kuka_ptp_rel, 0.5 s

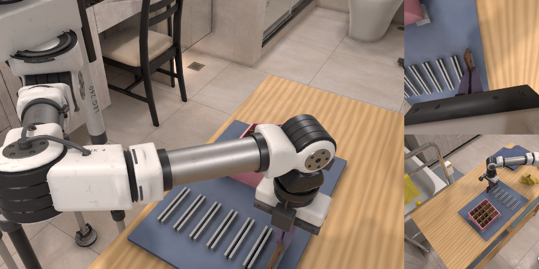R joints 43 104 -90 97 -76 88 -42, 760 56 61, 0 0 -100, 100 9 0, 3. Torso joints 572. Camera 886 -353 640, -46 61 -64, 80 60 0

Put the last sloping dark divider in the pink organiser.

PTP_REL {A1 -0.33, A2 4.36, A3 3.73, A4 -1.05, A5 4.31, A6 3.49, A7 4.87}
GRIP(0.0)
